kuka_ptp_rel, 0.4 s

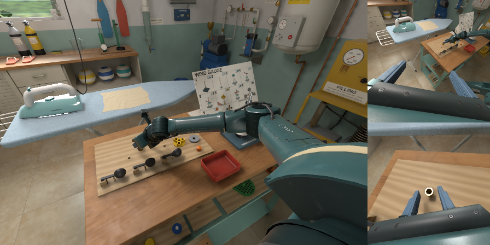R joints 70 44 -89 89 -139 42 49, 628 -192 63, 68 18 -71, 27 -96 1, 44. L joints -3 70 51 111 -64 90 -30, 370 389 391, 57 -62 -53, -77 -63 -9, 110. Torso joints 389. Base. Head -35 36. Camera 101 -50 534, 67 -46 -58, -57 -82 0

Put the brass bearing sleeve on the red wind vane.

R: PTP_REL {A1 -1.82, A2 -2.05, A3 0.00, A4 -3.64, A5 -1.25, A6 -2.09, A7 -0.09}
